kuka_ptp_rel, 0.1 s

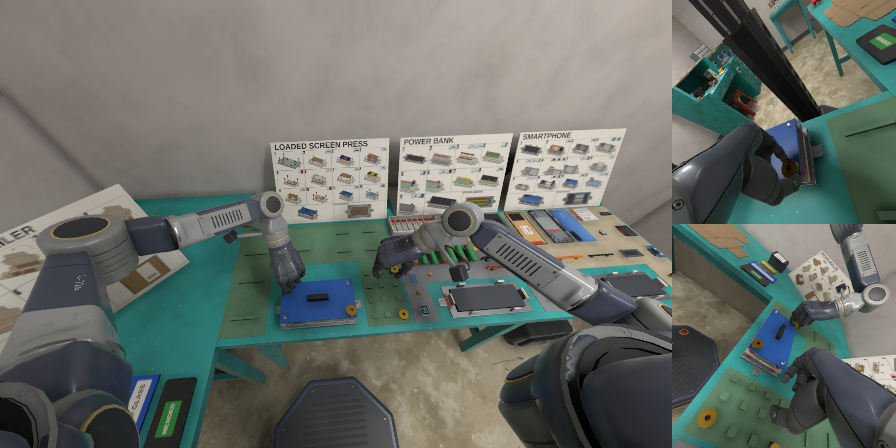R joints 70 66 -93 106 96 -69 -54, 384 -168 130, 0 1 -100, 8 100 1, 21, tips 14 21 124, 15 72 125, 7 43 74, -10 40 66, -21 39 60. L joints 26 78 -106 70 118 -88 -120, 406 106 74, 0 -1 -100, 94 33 -1, 12, tips 22 -27 124, 16 -63 125, 6 -45 63, -10 -42 56, -22 -42 51. Torso joints 611. Base. Camera 111 -7 667, 65 -5 -76, -8 -100 0

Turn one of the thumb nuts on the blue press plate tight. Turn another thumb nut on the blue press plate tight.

L: PTP_REL {A1 -2.02, A2 0.01, A3 -0.10, A4 -1.10, A5 -1.36, A6 -2.51, A7 -4.12}
L: GRIP(0.0)
L: SET_ring({ring_x 0.4, ring_y -1.7, ring_z -0.7})
